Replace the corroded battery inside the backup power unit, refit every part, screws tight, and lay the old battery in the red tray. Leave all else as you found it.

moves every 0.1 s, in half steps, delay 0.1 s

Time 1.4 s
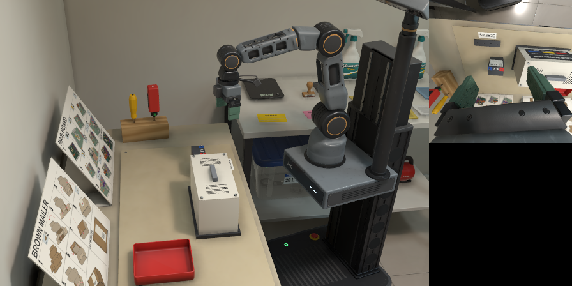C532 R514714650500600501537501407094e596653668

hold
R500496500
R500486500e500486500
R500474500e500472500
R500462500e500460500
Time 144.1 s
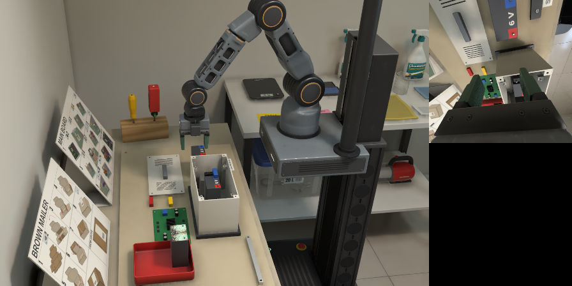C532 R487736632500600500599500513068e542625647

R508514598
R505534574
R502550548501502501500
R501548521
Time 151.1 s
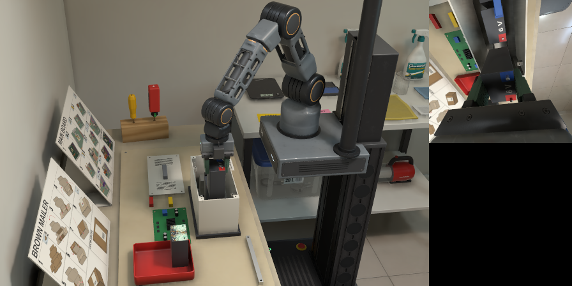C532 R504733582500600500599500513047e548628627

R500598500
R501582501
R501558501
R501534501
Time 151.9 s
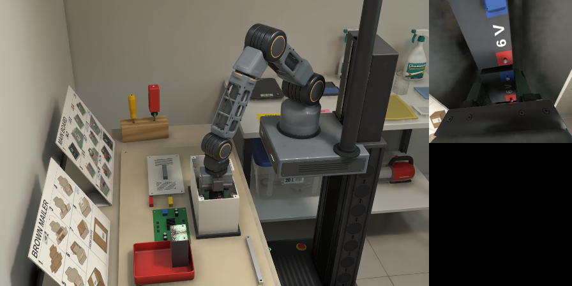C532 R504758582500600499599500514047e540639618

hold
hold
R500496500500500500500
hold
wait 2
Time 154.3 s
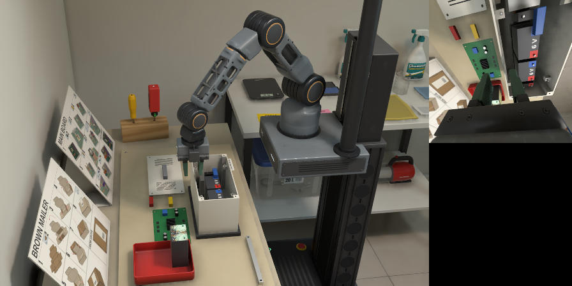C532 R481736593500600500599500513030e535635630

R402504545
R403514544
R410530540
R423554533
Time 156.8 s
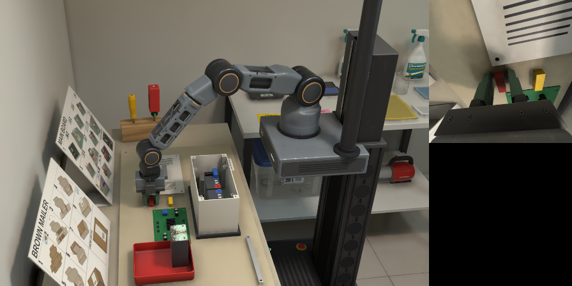C532 R450779606500600500599500512030e509672630

hold
hold
hold
hold
hold
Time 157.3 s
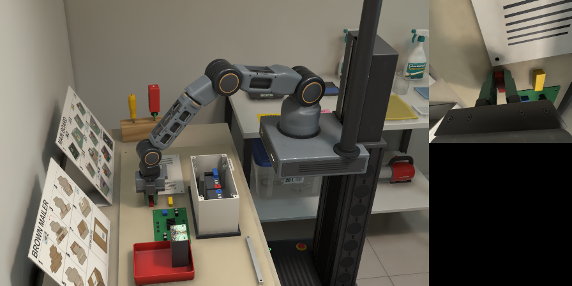C532 R450779606500600500599500512014e509672630

hold
hold
R500488500
R500472500
R500444500
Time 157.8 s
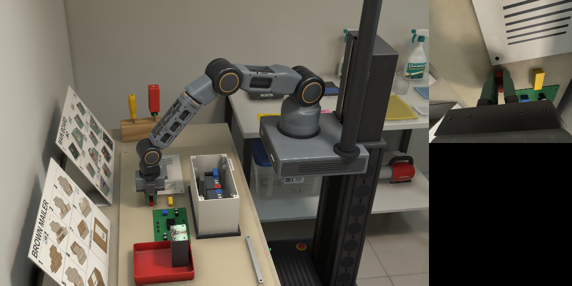C532 R450777606500600500599500512014e510672630

R501422501
R500402500
R501392501
R501386499
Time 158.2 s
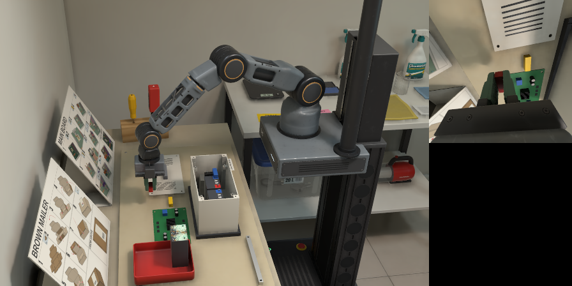C532 R450760606500600500599500512014e513661631

R510390496
R529412483
R550434471
R573466457
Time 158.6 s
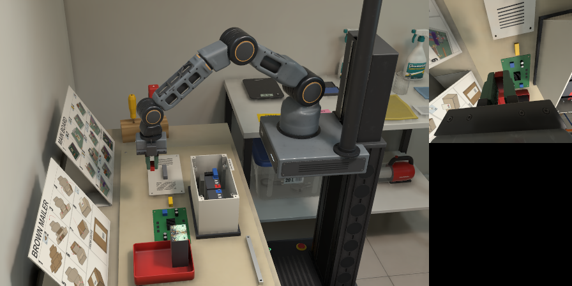C532 R454740604500600500599500512014e520648633

R588486448
R598498443
R598500443
R598500443499498499500
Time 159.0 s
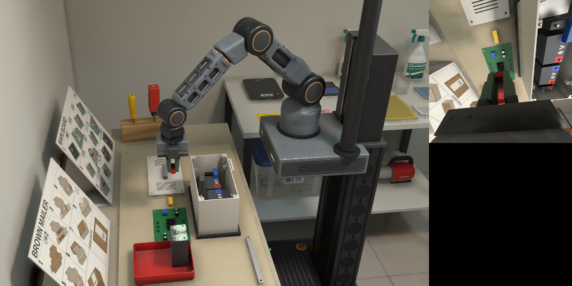C532 R476736592500600500599500512014e534636629

R598500443
R600504442
R598508443
R590512449
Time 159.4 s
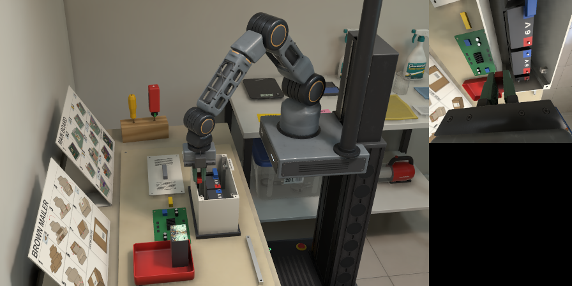C532 R494737582500600500599500513014e541633625

R576516457
R554514470
R534508481
R514504492
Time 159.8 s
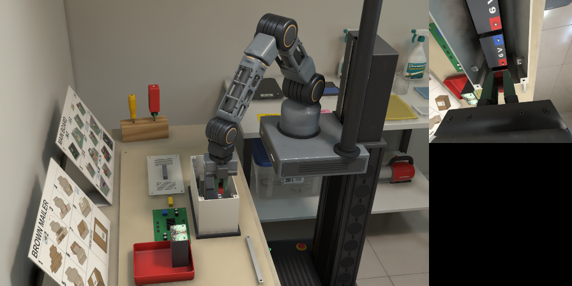C532 R508740573500600500599500513014e548632621

hold
R500500500
hold
hold
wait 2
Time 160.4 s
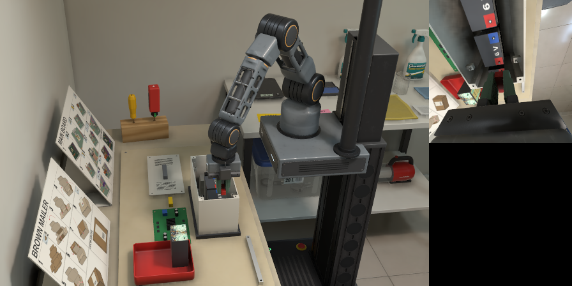C532 R509740573500600500599500513014e548632620

R500506500500498500500
R499514499
R499524499
R499532501
R500536503
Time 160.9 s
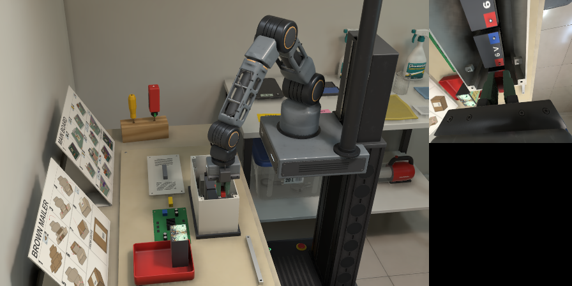C532 R509743573500600500599500514014e547633619

R500534500
R500528500
R500518500
R500514500
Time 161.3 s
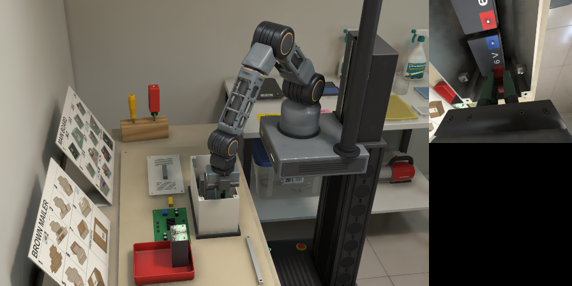C532 R509750573500600500599500514014e545637616

R500512500
hold
hold
hold
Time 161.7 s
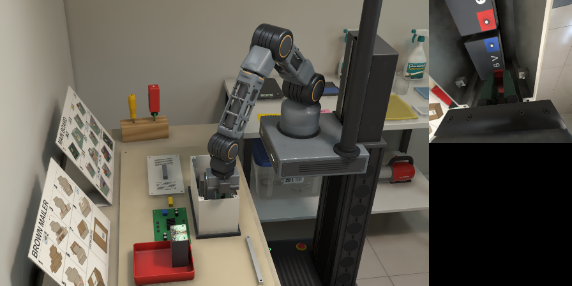C532 R509752573500600500599500514014e544637615

hold
R500502500500500500510
R500502500500500500507
hold
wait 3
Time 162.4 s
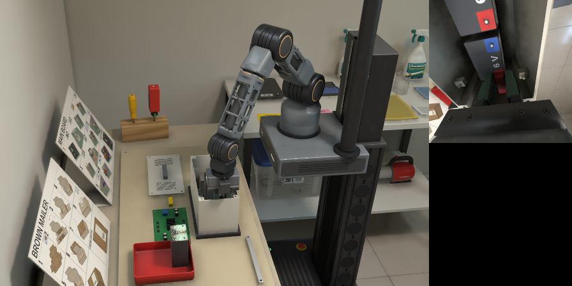C532 R509752573500600500599500514021e544638615

R500492500
R500482500
R500466500
R501446501
R494436506
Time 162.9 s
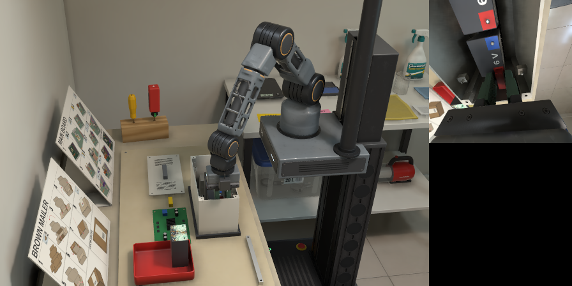C532 R509747573500600500599500514021e546634618

R483442514
R464462526500500500509
R446480542
R430494557
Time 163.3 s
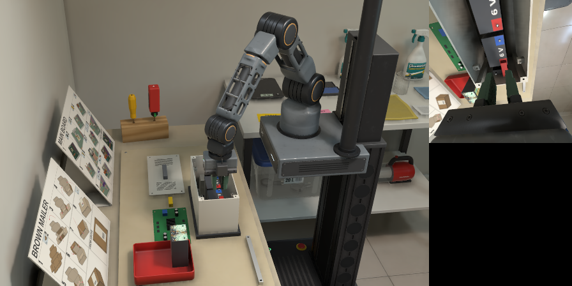C532 R505737575500600500599500514021e548631623

R420500564
R416500565
R414500567
R416506565
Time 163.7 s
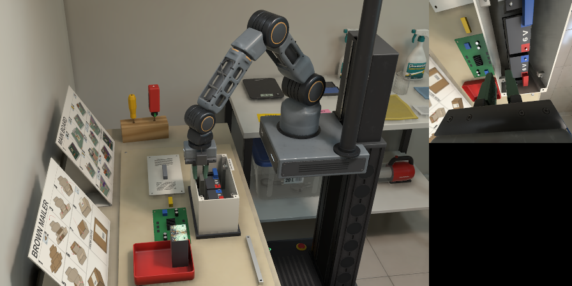C532 R487736590500600500599500514022e538632629

R418516565
R426536558
R440560547
R459584532
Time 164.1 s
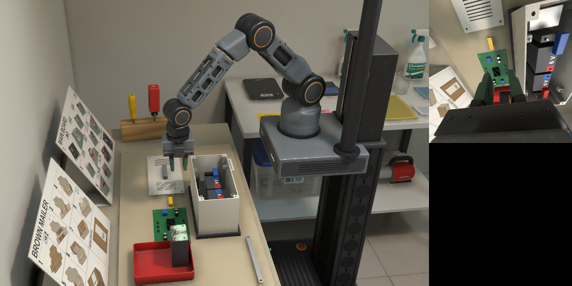C532 R471742602501600500599499514030e528639633

R477596517
R490600507
R499590501
R501570499
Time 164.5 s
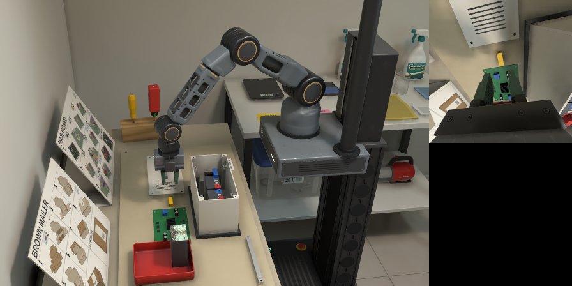C532 R467761606501600500599499514030e519651630

R501546499
R500526500
hold
hold
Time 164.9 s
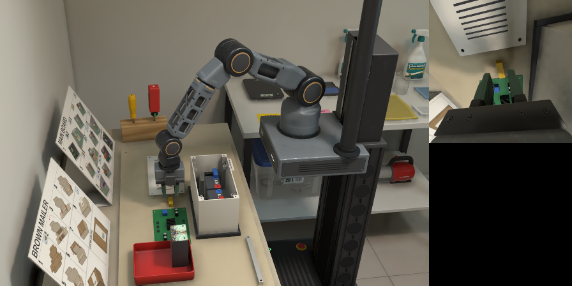C532 R467770606500600500599500514030e517656629

hold
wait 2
R501508499
R501516499501500501500
R501530499
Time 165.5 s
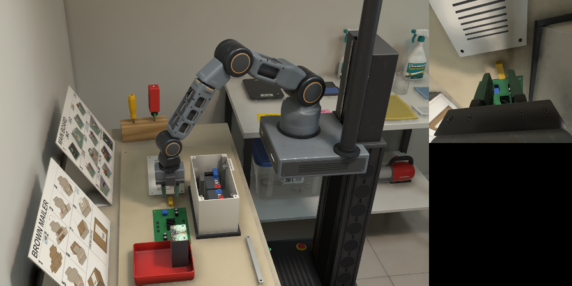C532 R467771606500600500599500514030e517657629

R499536499
R500532500
R500522500
hold
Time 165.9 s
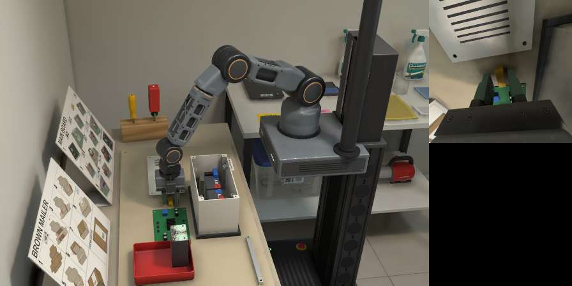C532 R467777605500600500599500514030e515660628

hold
R500500500
R500500500500502500471
hold
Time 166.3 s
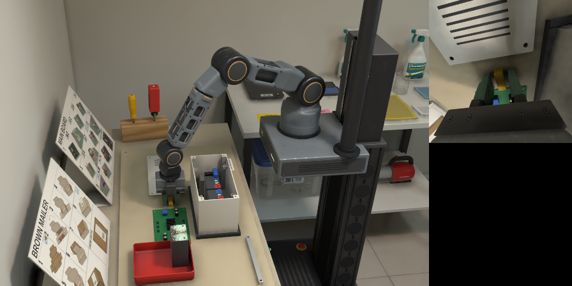C532 R467778605500600500599500513030e515661627

hold
hold
hold
hold
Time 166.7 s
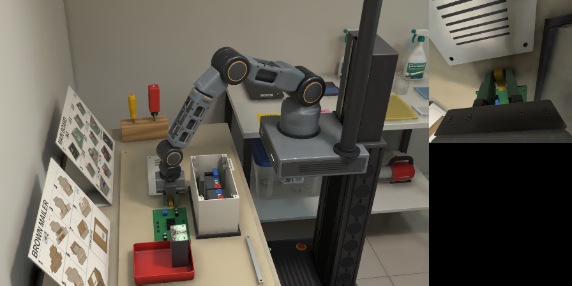C532 R467778605500600500599500513018e515661627

hold
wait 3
R500488500
R500474500
R500446500
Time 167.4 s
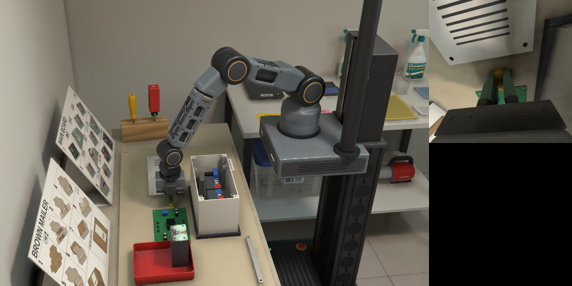C532 R467778605500600500599500513014e515661628

R501424501
R500404500
R501394501
R501388499
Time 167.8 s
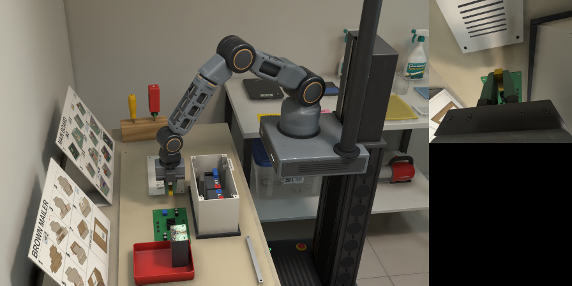C532 R467763605499600500599501513014e520651630

R510394496
R528412489
R551434481
R577464473
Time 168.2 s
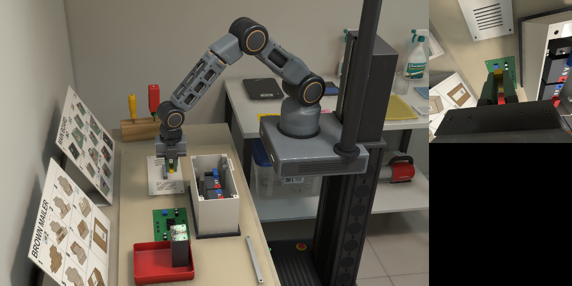C532 R471740604499600500599501513014e532635634

R594486465
R605500462500498497500
R602506462
R594514465499500499500
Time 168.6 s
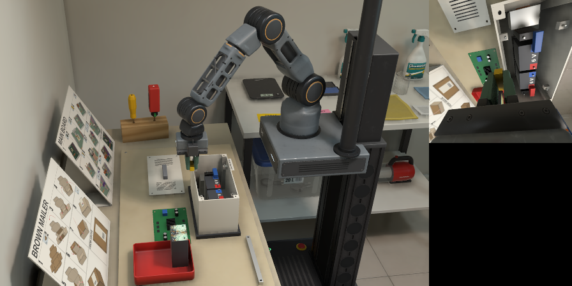C532 R488737598499600501599500513014e541630632

R580518470
R558514480
R537508486
R517504495
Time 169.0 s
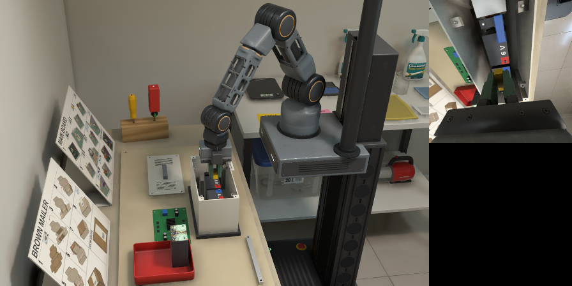C532 R505740591500600500599500513014e548627630

hold
hold
hold
hold
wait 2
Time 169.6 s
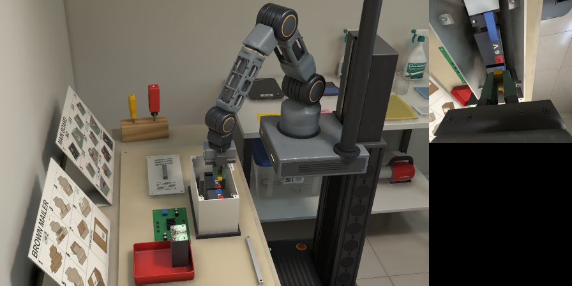C532 R507740591500600500599500513014e548627629

R499506499
R499514499
R499524499
R500530500
R500534500
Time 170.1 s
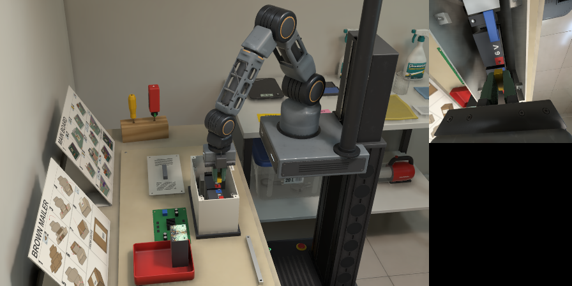C532 R507743591500600500599500513014e547628628

R500534500
R500526500
R500520500
R500514500
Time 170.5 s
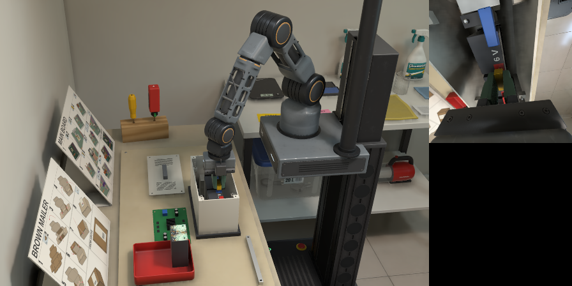C532 R507749591500600500599500513014e544631625

R500512500
hold
hold
R500504500500500500510
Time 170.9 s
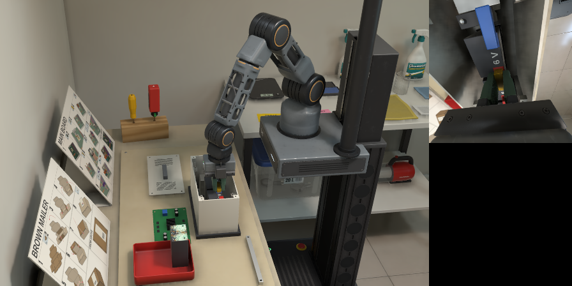C532 R507751591500600500599500514014e543632624

R500504500500500500507
hold
hold
R500498500
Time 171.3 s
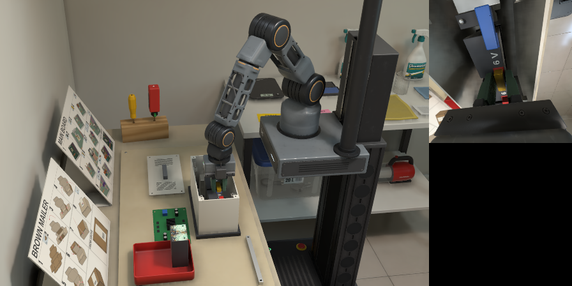C532 R507752591500600500599500514021e543633624

R500488500
R500476500
R500454500
R501436499
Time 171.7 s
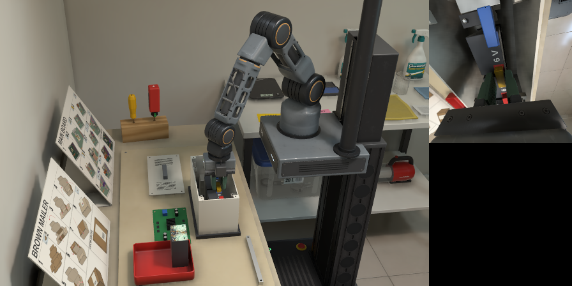C532 R507749591500600500599500514021e544631625

R507438487
R516454473500500500507
R528474448
R539490428
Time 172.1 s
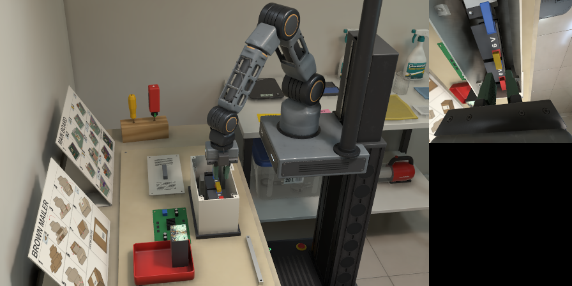C532 R509737587500600500599500513021e550626629

R547498413
R548500409
R551500406
R551502406
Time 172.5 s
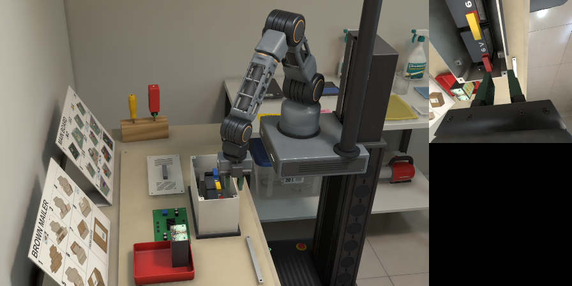C532 R520737566499600500599501513028e554630619

R551512409499500499500
R548526412
R539550426
R529572444
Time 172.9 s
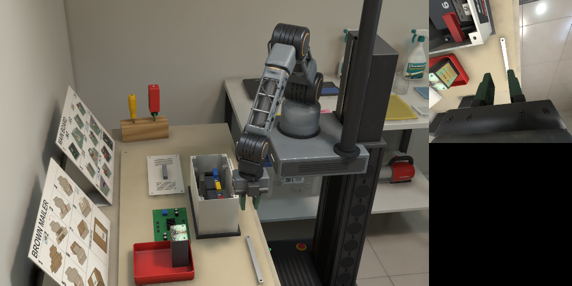C532 R529742548500600500599500513028e557638608

R516594468
R506600486
R500594497
R500582500
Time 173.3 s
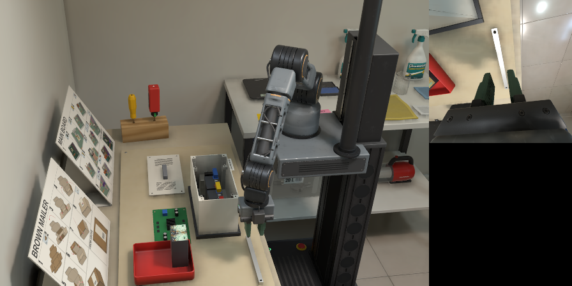C532 R532759544500600500599500513028e555647600

R500558500
R499536501
R499516501
hold
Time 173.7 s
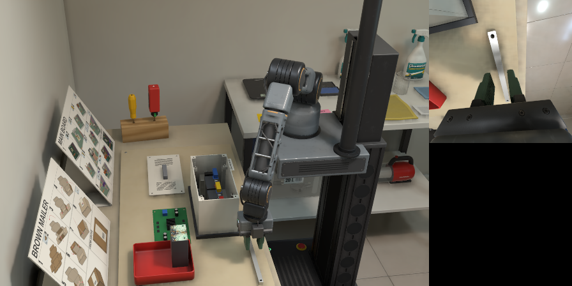C532 R532770544500600500599500513028e553655595

hold
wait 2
R501506501
R501516501501498499500
R500530500
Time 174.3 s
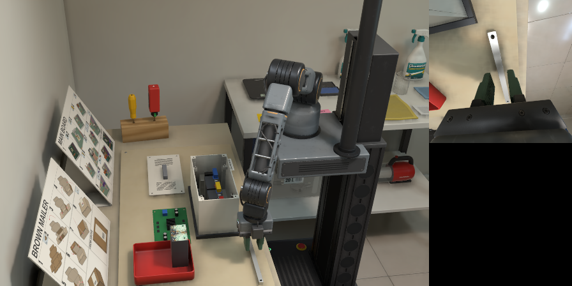C532 R532771544500600500599500513028e553656595

R499536499
R500532500
R500522500
R500510500
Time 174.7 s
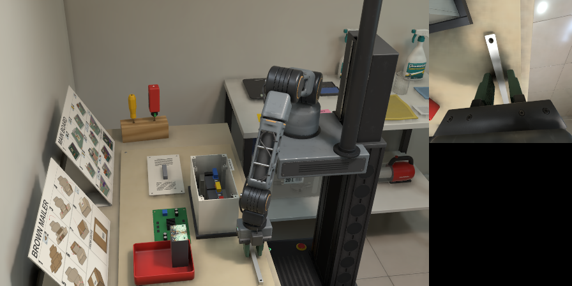C532 R532778544501600501599499514028e552662592

hold
hold
R500500500500500500472
hold
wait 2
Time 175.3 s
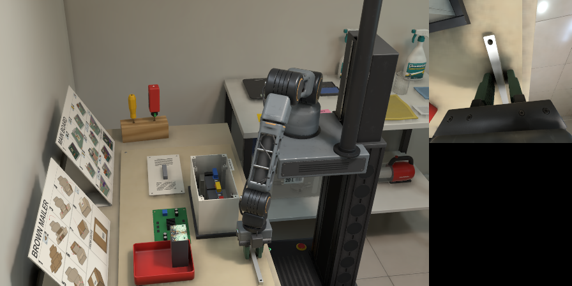C532 R532779544500600500599499514028e552662592

hold
hold
hold
hold
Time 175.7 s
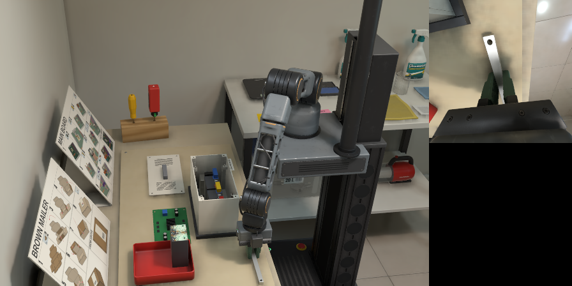C532 R532779544500600500599499514012e552662592

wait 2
R499488501
R499474501
R500450500
R500428500
R501406501
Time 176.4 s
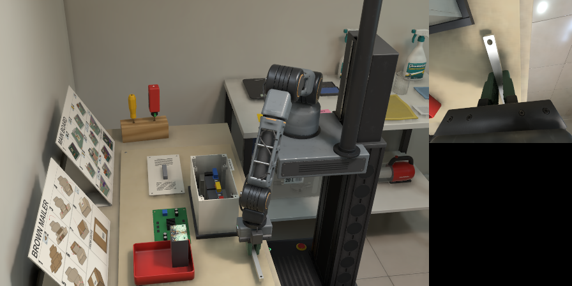C532 R532774544500600500599500514012e553658594

R500396500
R499392501
R497394506
R488408520
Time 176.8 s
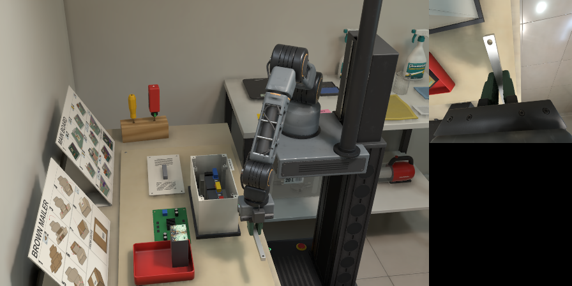C532 R532753544500600500599500514012e556645601

R477430536500500500500
R461456560
R451478578
R445492590
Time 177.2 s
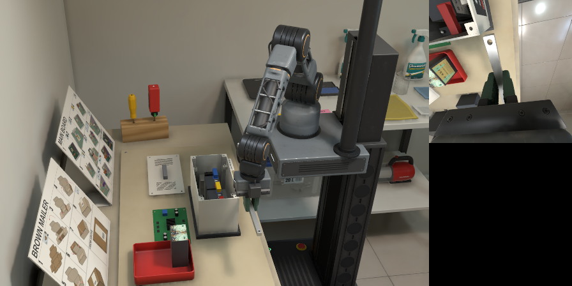C532 R526737553500600500599500514012e556633614

R442498592
R442500592
R442502592
R443504591
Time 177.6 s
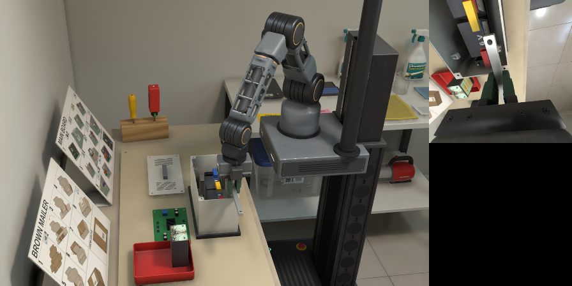C532 R515737570501600500599499514012e552629621

R445508590501502501500
R449512583
R455514571
R470512549
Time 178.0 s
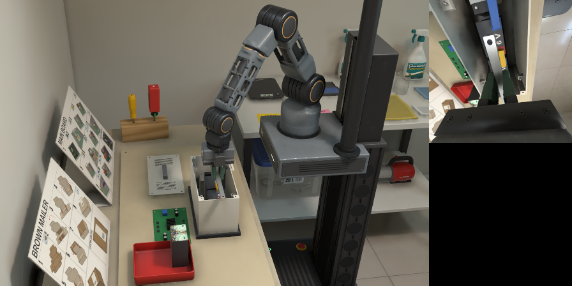C532 R503739591501600500599499513012e546627630

R483508528
R493504513
hold
hold
